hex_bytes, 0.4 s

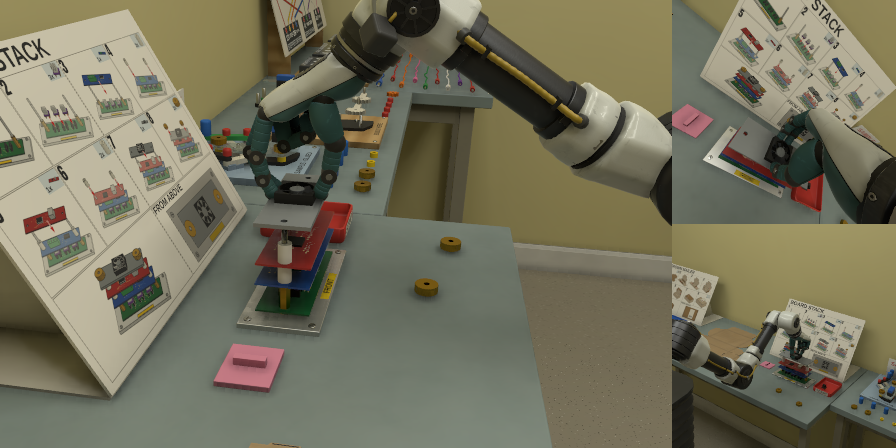R -34 251 679, 0 100 0, -99 0 16, 35, tips 15 21 124, 24 71 125, 6 71 125, -10 43 56, -22 41 51. Base. Camera 372, 1 40 92, 100 -3 0

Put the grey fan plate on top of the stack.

7FE7FD869800800800CA6800800800800800800800800800800800800800800800800800800
